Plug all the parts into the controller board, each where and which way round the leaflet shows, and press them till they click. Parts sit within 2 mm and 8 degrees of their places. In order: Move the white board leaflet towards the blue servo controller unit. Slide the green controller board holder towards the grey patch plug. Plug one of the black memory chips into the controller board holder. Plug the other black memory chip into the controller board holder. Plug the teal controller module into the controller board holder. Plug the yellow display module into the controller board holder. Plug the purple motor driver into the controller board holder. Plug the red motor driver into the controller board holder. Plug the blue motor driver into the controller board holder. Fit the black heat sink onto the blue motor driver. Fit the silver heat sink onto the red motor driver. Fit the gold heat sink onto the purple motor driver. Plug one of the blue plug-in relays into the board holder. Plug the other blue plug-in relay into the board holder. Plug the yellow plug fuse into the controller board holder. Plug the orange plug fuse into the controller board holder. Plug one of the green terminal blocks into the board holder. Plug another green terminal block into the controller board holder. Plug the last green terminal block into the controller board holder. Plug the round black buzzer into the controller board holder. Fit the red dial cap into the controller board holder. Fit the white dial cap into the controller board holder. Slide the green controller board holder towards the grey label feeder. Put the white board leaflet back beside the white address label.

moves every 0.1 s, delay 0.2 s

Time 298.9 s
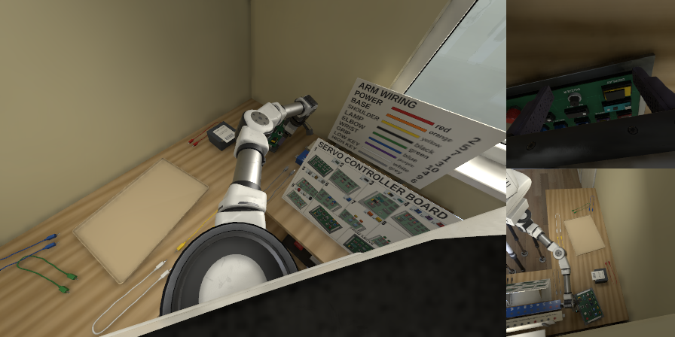C555 R540663413474595516448500415100e499582337 E485555

R500512501
R500510500
R500506500
hold
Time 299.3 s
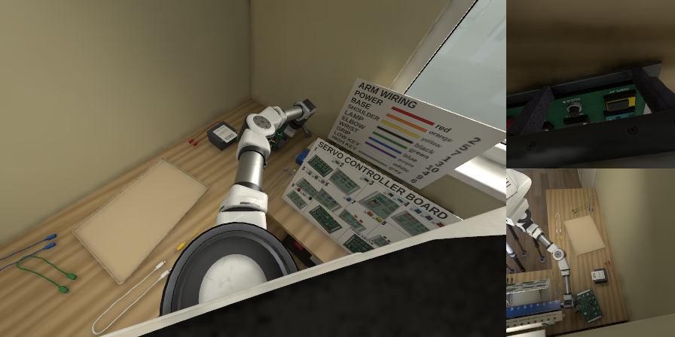C555 R539667413474595516448500414100e500585337 E485555

hold
R500500500
R499500500
R494500503
R490500506
R488500507
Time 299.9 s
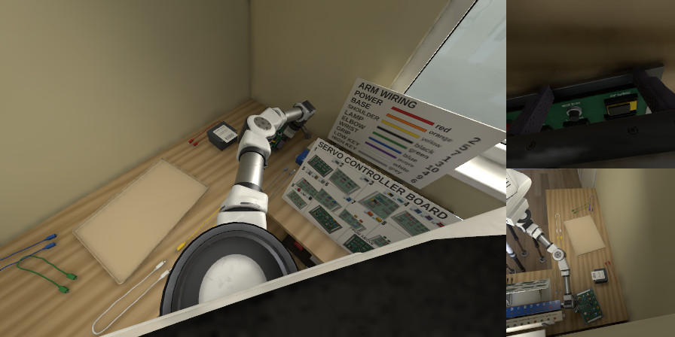C555 R539668413474595516448500415100e500585337 E485555

R485500508501501500500
R481500510501503501500
R477500512501504501500
R473499514501504502500
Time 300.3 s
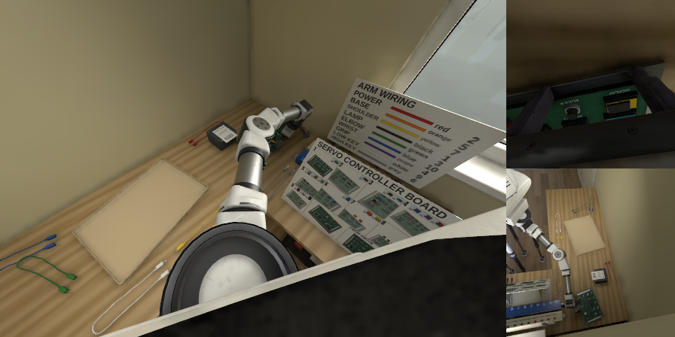C555 R537668415476596515448501414100e498585337 E485555

R469498517502504503500
R468498518502504503500
R466497519502503503500
R465497519502503502500
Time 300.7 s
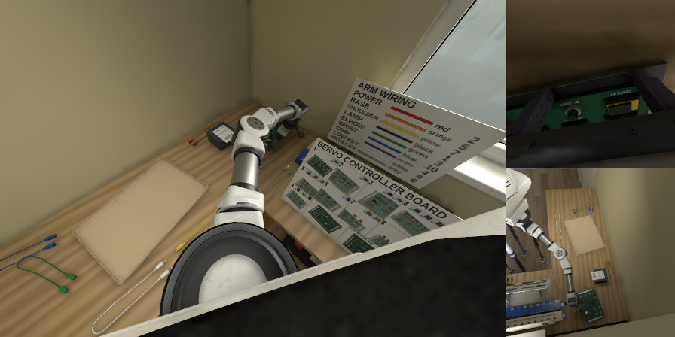C555 R533668416478596516443500418100e495585337 E485555

R465497519503502502500
R465497520503502503500
R465497521503501503500
R464496521503501503500
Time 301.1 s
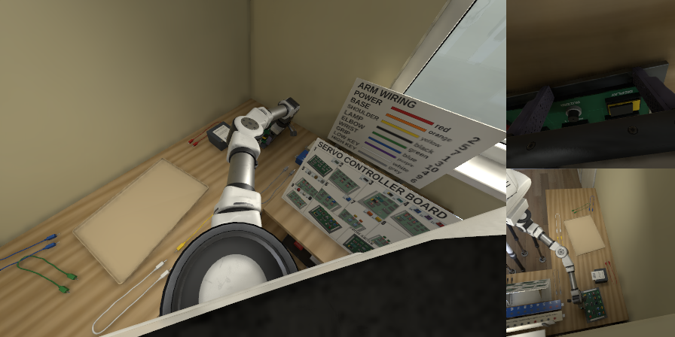C555 R525669421480596517436500423100e490586337 E485555

R465496520503501503500
R465496521504501504500
R466496521503501504500
R467496521503501503500
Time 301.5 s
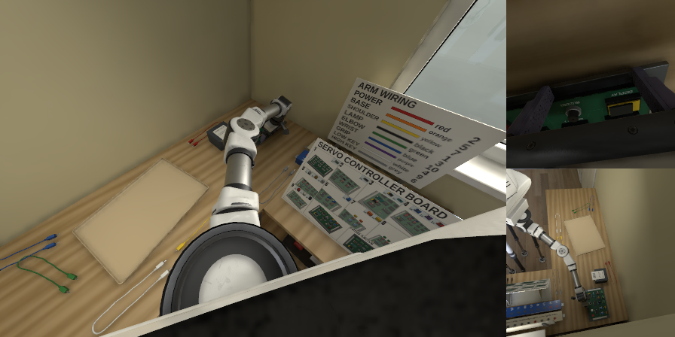C555 R518669424482597519431501427100e488586337 E485555

R470497519503501502500
R471497518503500503500
R474496517503499503500
R476496515503499502500
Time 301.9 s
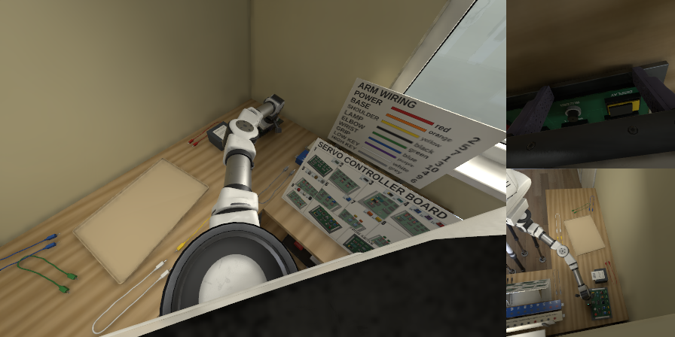C555 R511669430482596521426501433100e489588337 E485555

R481497512
R488497507502498501500
R489497507
hold
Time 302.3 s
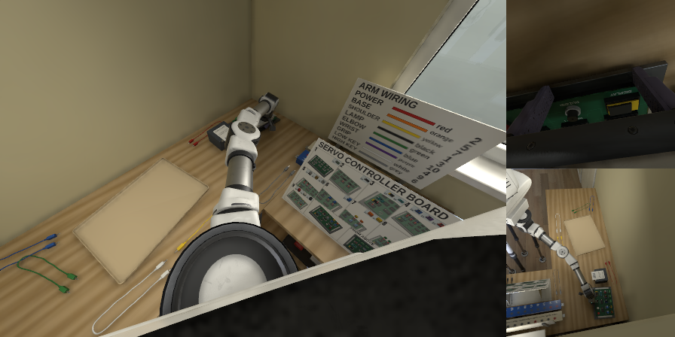C555 R506669433482596521424500435101e490589336 E485555

R492497505
R498497498
R504495492502498501500
R507489489
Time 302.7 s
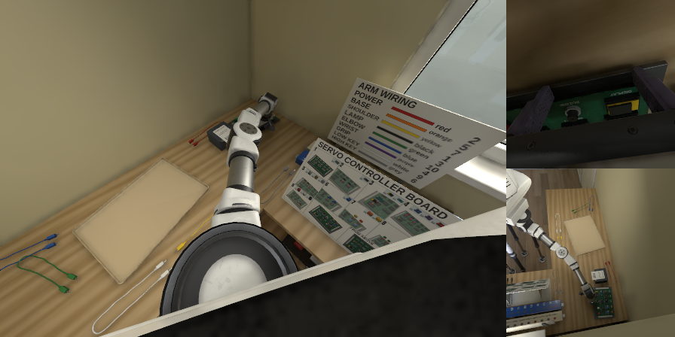C555 R505669433481596522424500435100e489589337 E485555

R508483490
R507480492
R506480493
R504487496
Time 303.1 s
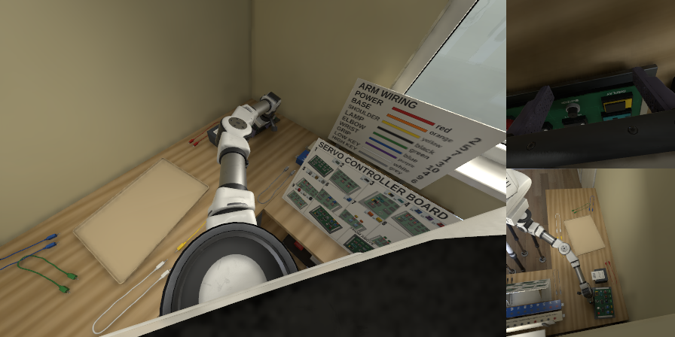C555 R508663429480595523425501434100e482583337 E485555

hold
R500500500
hold
R500499500500500500460
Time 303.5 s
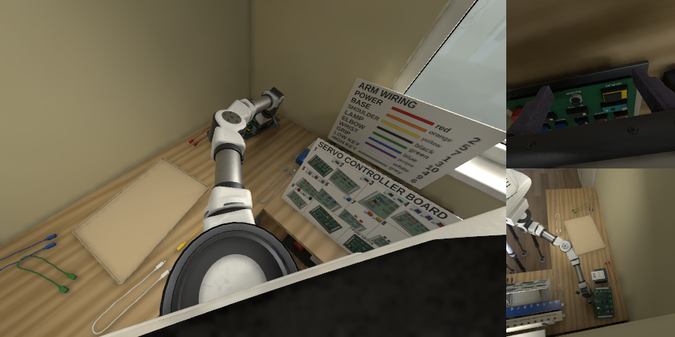C555 R509659428480595523425500434100e480580337 E485555

R501493499500500500460
R501486499500500500460
R502472497
R504459494
R507444491500500500460
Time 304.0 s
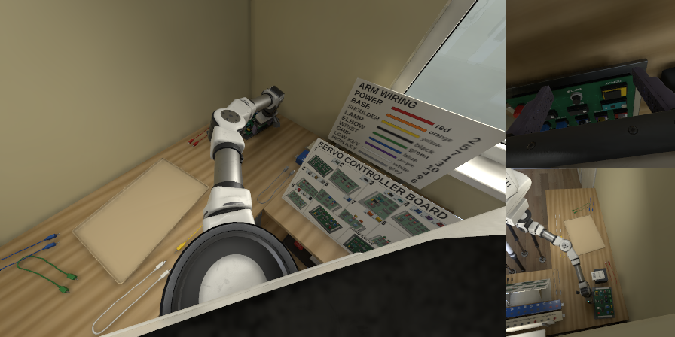C555 R509656428480595523425501434100e479578337 E485555

R509437486
R514434481
R518436475
R524440468499499500500
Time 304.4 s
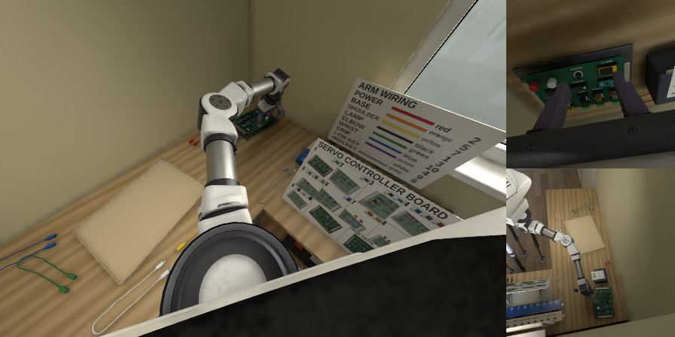C555 R513632423480595524425501434050e473562334 E485555

R527445463
R533454456497498500500
R536462451494498500500
R541471447491496500500
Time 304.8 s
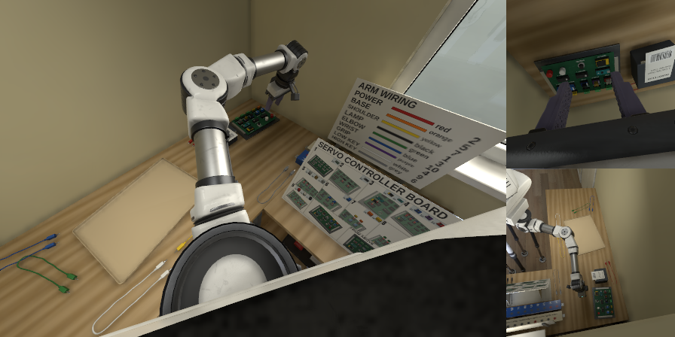C555 R521611412480595523425501434050e472550331 E485555

R543477444489495500500
R546485441486495500500
R547490441485495500500
R548495441484494500500
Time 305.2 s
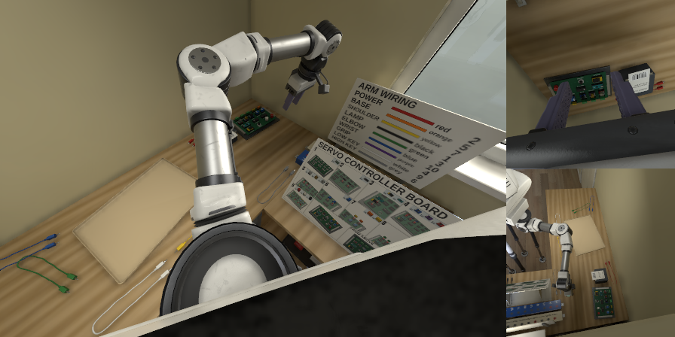C555 R537598391480597513428494430050e476541329 E485555

R549499440485494500500
R549502440485495500500
R549504441484496499500
R549506444484496499500
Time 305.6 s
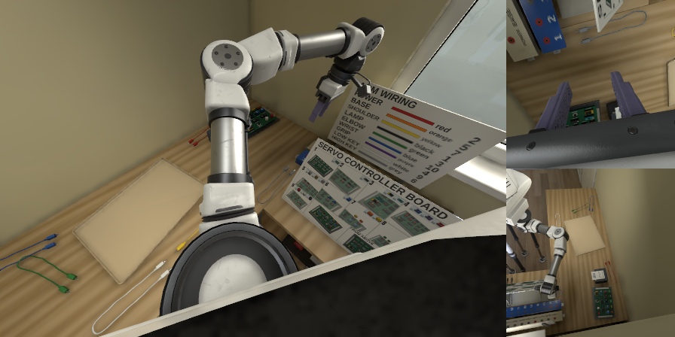C555 R558595364479597489434478428050e490542331 E485555

R547507446485496499500e534513503
R543507450485497499500e530513501
R538507456485497498500
R533507463487498498500
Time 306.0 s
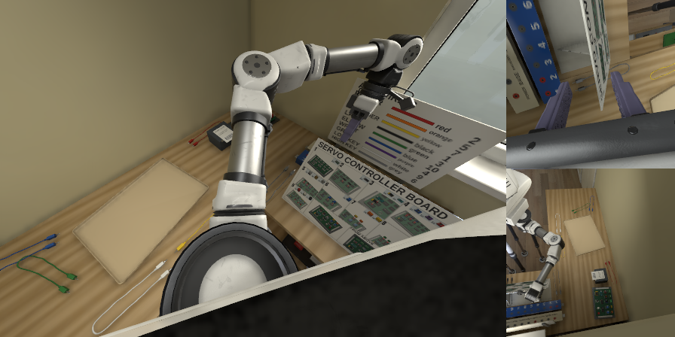C555 R577597341481593468438464431050e503547332 E485555

R528506469489498498500
R522504475492499498500
R517504481494499499500
R512503487
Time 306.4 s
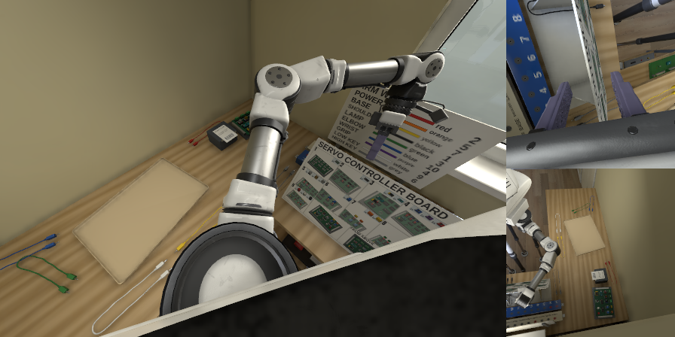C555 R590599326484586452439453436050e512553333 E485555

R508502492
hold
hold
hold
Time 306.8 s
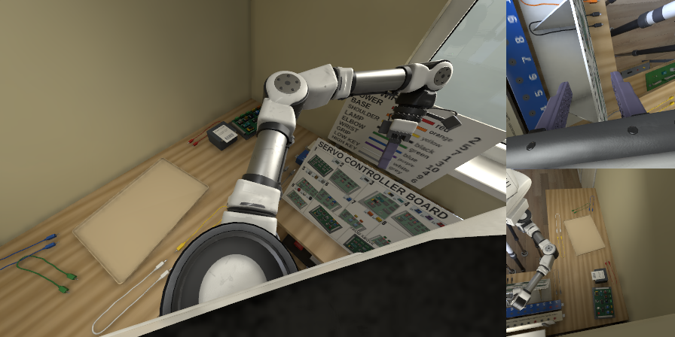C555 R594600321485584449439451438050e515554332 E485555

hold
R500500500499500500500
R499504498
R498510494
R497515491
